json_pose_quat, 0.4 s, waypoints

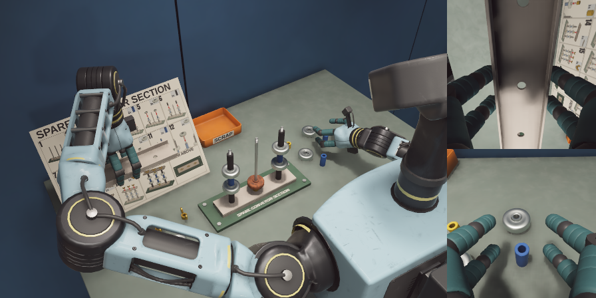R 582 -281 57, 90 7 -44, 8 -100 0, 50, tips 19 -34 131, 19 32 131, -19 32 131, -19 -33 131. L 495 363 276, 0 0 -100, 100 9 0, 50, tips 18 33 131, 19 -33 131, -19 -33 130, -19 33 131. Base. Camera -214 439 941, 67 -30 -68, -44 -90 -4
{"right": {"position": [0.582, -0.281, 0.057], "rotation": [0.022, -0.847, -0.034, -0.530], "gripper": 0.050, "thumb": [0.019, -0.034, 0.131], "index": [0.019, 0.032, 0.131], "middle": [-0.019, 0.032, 0.131], "ring": [-0.019, -0.033, 0.131]}, "left": {"position": [0.495, 0.363, 0.276], "rotation": [0.000, -0.674, -0.739, 0.001], "gripper": 0.050, "thumb": [0.018, 0.033, 0.131], "index": [0.019, -0.033, 0.131], "middle": [-0.019, -0.033, 0.130], "ring": [-0.019, 0.033, 0.131]}, "base": [0.000, 0.000, 0.000]}

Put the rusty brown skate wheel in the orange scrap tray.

{"right": {"position": [0.564, -0.236, 0.129], "rotation": [0.023, -0.847, -0.034, -0.530], "gripper": 0.057, "thumb": [0.019, -0.037, 0.131], "index": [0.019, 0.037, 0.131], "middle": [-0.019, 0.037, 0.131], "ring": [-0.019, -0.037, 0.131]}, "left": {"position": [0.494, 0.363, 0.278], "rotation": [0.001, -0.674, -0.739, 0.000], "gripper": 0.035, "thumb": [0.018, 0.014, 0.127], "index": [0.018, -0.003, 0.121], "middle": [-0.020, -0.002, 0.120], "ring": [-0.020, 0.002, 0.121]}}
